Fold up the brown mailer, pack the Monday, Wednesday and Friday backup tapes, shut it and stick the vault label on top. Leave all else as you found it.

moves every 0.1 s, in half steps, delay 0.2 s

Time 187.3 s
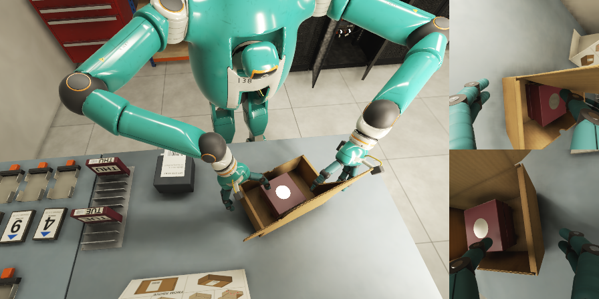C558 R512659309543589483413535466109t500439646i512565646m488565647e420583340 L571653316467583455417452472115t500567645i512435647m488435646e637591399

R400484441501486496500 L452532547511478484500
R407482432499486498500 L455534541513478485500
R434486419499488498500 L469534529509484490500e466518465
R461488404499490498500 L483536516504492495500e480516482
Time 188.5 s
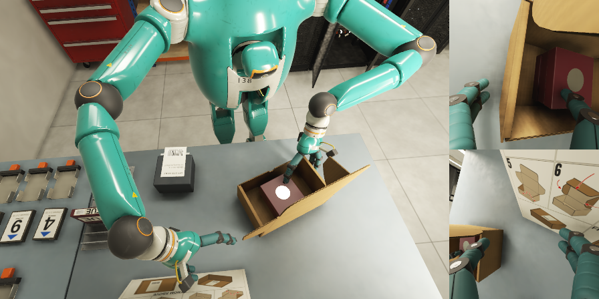C558 R488648264551586494425542449114t500434645i512565646m488565647e431588336 L558665332490590457420467450117t500569645i512435647m488435646e629599390

Lt500494502
Lt500494502
Lt500493502
Lt500493502
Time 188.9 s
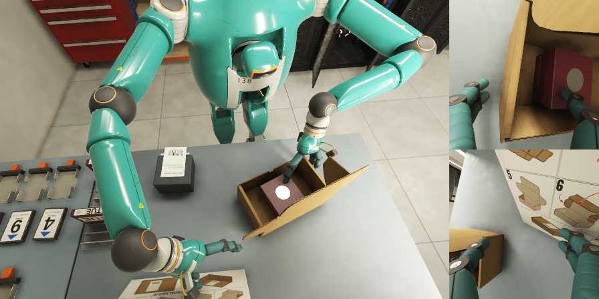C558 R490648261551586495424543450114t500434645i512565646m488565647e436589334 L558665332490590457420467450117t500569644i512435647m488435646e629599390

R502502499
R519506499502498499500 Lt500492502
R539512501505496495500
R551514510505498495500 Lt500492502
R546514521505498497500 Lt500492503
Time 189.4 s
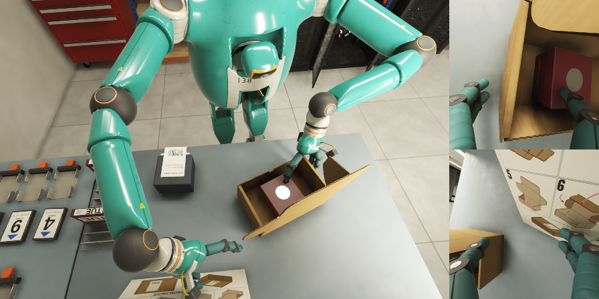C558 R491649261552586496425543450114t500434645i512565646m488565647e438590334 L557665332490590457420467450116t500568645i512435647m488435646e629599390

R523512536505498497500
R503508549505498495500 Lt500491503
R493502560504498493500e428492521
R498500566505498489500e431492524
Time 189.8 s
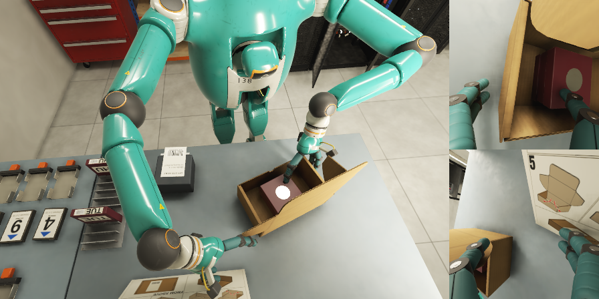C558 R500652266554584500427547450114t500434645i512565646m488565647e439592334 L557665332489590457420467450115t500567645i512435647m488435646e629599390

R513496566504496485500e443500524 L503512503505498495500
R528494564504494480500e457508519
R547488555500492479500t500496499e471510513 Lt500491502
R559484542495492480500t500495499
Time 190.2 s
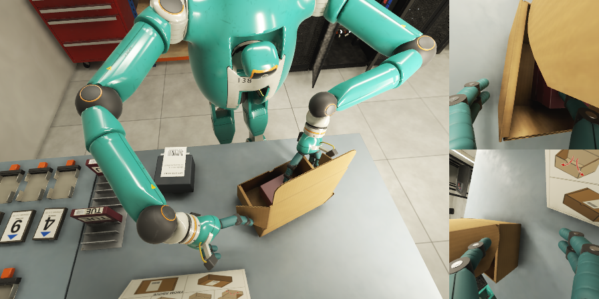C558 R500652279560580504431554451111t500437646i512565646m488565647e425591338 L557665332489590457420466450115t500567646i512435647m488435646e628599390

R568482525493494481500t500494499
R571480507491494481500
R571490493493494479500t500495499 Lt500491501
R564498481496494478500
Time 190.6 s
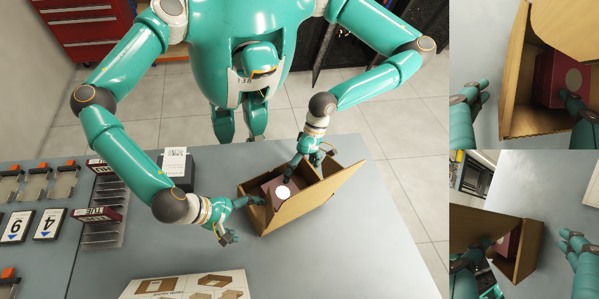C558 R512649288571570505442562447113t500435646i512565646m488565647e422593340 L557665332490590457421466449114t500567646i512435647m488435646e629599390

R556508472505490474500t500498499
R547514472514486471500
R531518486525486476500t500501500
R515514500529490487500
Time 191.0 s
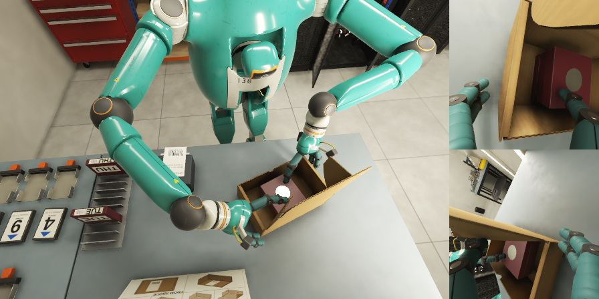C558 R526648286581558508456569443117t500431645i512565646m488565647e432601338 L557665332490590457420467449114t500566645i512435647m488435646e628599390

R506506502518496495500t500502500
R502502501506500500500
Rt500502501
R499502498 Lt500490503
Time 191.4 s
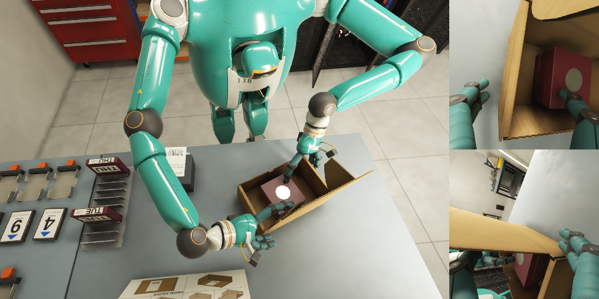C558 R530650285586545524470583453116t500432645i512565646m488565647e446608336 L557665332490590457420467449115t500567645i512435647m488435646e628599390

Rt500502501
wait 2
Rt500502500
R501504498t500503500
hold
Rt500502501
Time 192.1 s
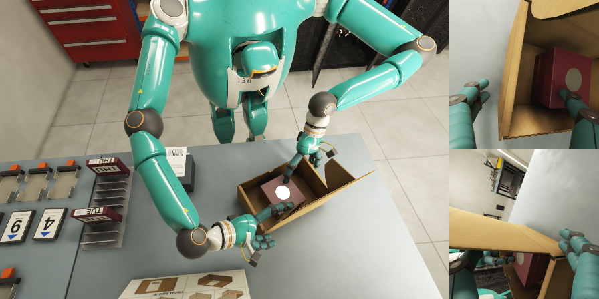C558 R530650285586545523470583453115t500433645i512565646m488565647e446608336 L557665332490590457420467449114t500566646i512435647m488435646e628599390

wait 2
L507490506501504496500
L512468510499506498500
L523442513495508503500
Rt500501500 L541428518494512507500t500504499
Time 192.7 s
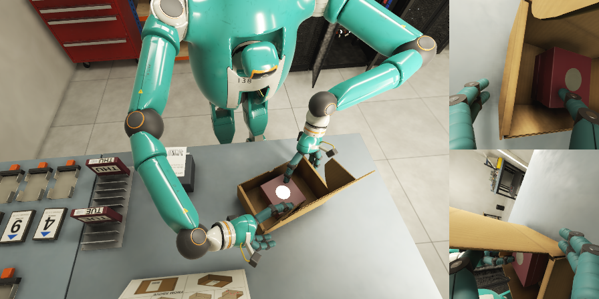C558 R530650285586545524470583453114t500434646i512565646m488565647e447608336 L558664332489590457420467450111t500563647i512435647m488435646e629599390

L568434525492514506500t500508498
L590442527492516506500t500508498
Rt500499500 L600442520494516507500
L597438502494514507500e541432597
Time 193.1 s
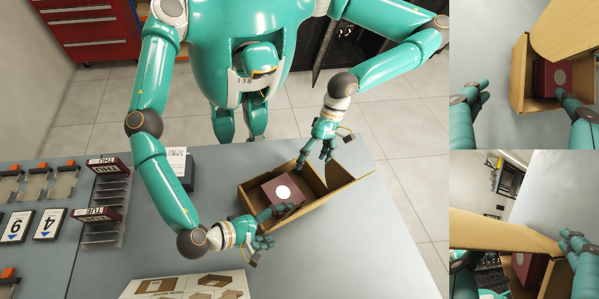C558 R530650285586545523470583453113t500435646i512565646m488565647e446608336 L566651336483587453417462459109t500561647i512435647m488435646e639589401

L579436464495512505500
L557432429496510505500
L546434409498508506500
L541434406499508504500
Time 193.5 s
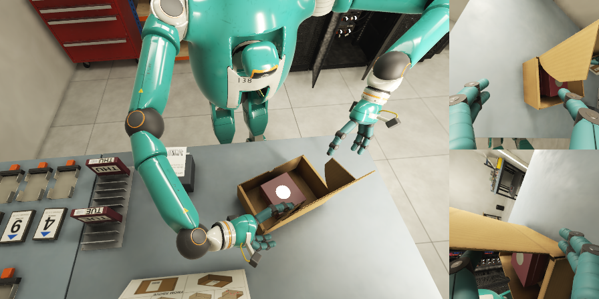C558 R530650285586545523469583453113t500434646i512565646m488565647e447608336 L586637336475583451415456470114t500566646i512435647m488435646e649576420

L530434407499508502500
L510438412498506499500
Rt500500499 L476450425497500495500
L443462438498498491500
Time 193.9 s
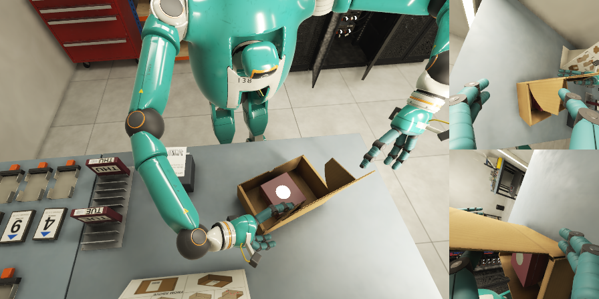C558 R530650285586545523469583453114t500434646i512565646m488565647e447608336 L594622316468582452415453475114t500566646i512435647m488435646e645574411

L425468448499496489500
Rt500501500 L424470452499496489500
L436476461498496491500e451474447
L456484471500498494500
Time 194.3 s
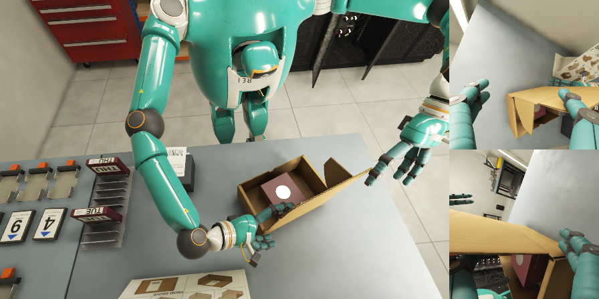C558 R530650285586545523469583453115t500433645i512565646m488565647e447608336 L585613302472583451413457476114t500566646i512435647m488435646e635571396

Rt500501501 L480492484
L493496496
hold
hold
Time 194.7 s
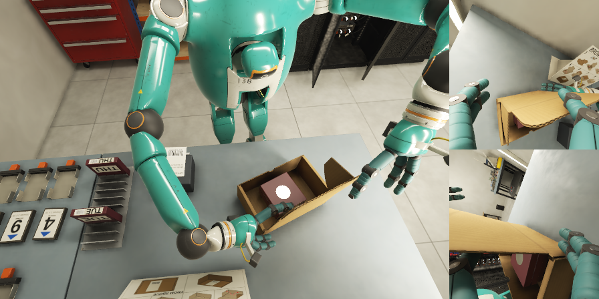C558 R530650285586545523469583453114t500434645i512565646m488565647e446608336 L575609295477584451412461474114t500566646i512435647m488435646e627567387

hold
hold
hold
L488502513
L475502530
